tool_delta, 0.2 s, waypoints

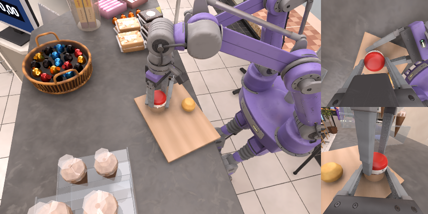R 20 586 431, -15 39 -91, -99 1 17, 61. L 19 551 429, 0 100 -1, 59 0 81, 61. Camera 616, 4 82 58, 100 -5 0

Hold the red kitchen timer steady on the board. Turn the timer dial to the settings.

R500500501500500500490 L500500500500500548490
